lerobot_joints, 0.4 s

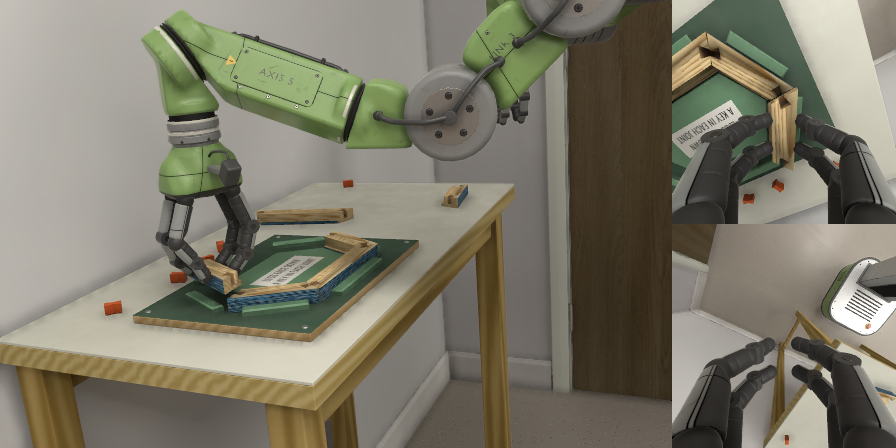R joints 55 -30 88 50 128 138 -45, 301 -509 111, 0 0 -100, -47 88 0, 17, tips 18 -17 147, 18 16 147, -18 16 146, -18 -17 147. L joints 15 -5 39 79 61 -149 -75, 475 303 57, 0 0 -100, 51 86 0, 23, tips 18 19 146, 18 -20 146, -18 -20 146, -18 19 146. Torso joints 781. Base. Camera -62 1024 326, 44 -86 -25, -90 -43 -9
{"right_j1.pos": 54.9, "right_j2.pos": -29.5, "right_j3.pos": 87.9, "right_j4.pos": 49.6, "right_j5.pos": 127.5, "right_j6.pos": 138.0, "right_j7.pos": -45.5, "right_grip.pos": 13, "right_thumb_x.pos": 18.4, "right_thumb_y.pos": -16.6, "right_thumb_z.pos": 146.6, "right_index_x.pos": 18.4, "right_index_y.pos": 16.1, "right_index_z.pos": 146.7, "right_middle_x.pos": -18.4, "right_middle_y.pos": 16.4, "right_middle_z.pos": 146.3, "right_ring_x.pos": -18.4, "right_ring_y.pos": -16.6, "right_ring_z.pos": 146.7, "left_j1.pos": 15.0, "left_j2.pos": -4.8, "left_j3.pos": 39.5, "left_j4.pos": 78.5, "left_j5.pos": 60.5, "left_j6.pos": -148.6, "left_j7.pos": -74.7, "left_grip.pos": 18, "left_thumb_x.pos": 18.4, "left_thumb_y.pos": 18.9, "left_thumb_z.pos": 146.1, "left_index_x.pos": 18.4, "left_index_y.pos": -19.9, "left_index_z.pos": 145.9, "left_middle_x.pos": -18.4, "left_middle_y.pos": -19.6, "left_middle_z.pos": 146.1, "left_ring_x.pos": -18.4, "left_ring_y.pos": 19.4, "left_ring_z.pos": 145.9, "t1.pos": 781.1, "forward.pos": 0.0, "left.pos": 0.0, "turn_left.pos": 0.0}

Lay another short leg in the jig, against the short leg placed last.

{"right_j1.pos": 54.9, "right_j2.pos": -29.5, "right_j3.pos": 87.9, "right_j4.pos": 49.6, "right_j5.pos": 127.5, "right_j6.pos": 138.0, "right_j7.pos": -45.5, "right_grip.pos": 13, "right_thumb_x.pos": 18.4, "right_thumb_y.pos": -16.9, "right_thumb_z.pos": 147.0, "right_index_x.pos": 18.4, "right_index_y.pos": 16.4, "right_index_z.pos": 146.8, "right_middle_x.pos": -18.4, "right_middle_y.pos": 17.0, "right_middle_z.pos": 146.9, "right_ring_x.pos": -18.4, "right_ring_y.pos": -16.6, "right_ring_z.pos": 147.0, "left_j1.pos": 14.8, "left_j2.pos": -4.5, "left_j3.pos": 39.0, "left_j4.pos": 78.5, "left_j5.pos": 60.1, "left_j6.pos": -148.1, "left_j7.pos": -75.0, "left_grip.pos": 6, "left_thumb_x.pos": 18.4, "left_thumb_y.pos": 13.1, "left_thumb_z.pos": 144.4, "left_index_x.pos": 18.4, "left_index_y.pos": -12.0, "left_index_z.pos": 143.2, "left_middle_x.pos": -18.4, "left_middle_y.pos": -11.9, "left_middle_z.pos": 144.0, "left_ring_x.pos": -18.4, "left_ring_y.pos": 12.3, "left_ring_z.pos": 143.9, "t1.pos": 781.1, "forward.pos": 0.0, "left.pos": 0.0, "turn_left.pos": 0.0}
